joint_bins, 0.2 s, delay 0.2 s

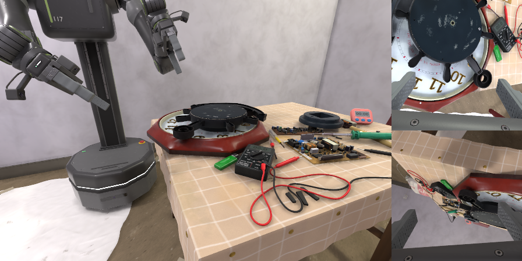R joints 46 -11 45 41 -59 89, 676 111 715, 30 74 -60, -92 7 -38, 110. L joints 21 22 113 5 -111 -90, 537 354 789, 39 27 -88, 92 -13 36, 110. Torso joints 591. Camera 1150 207 795, -89 28 -36, 32 95 -3

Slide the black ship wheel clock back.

done
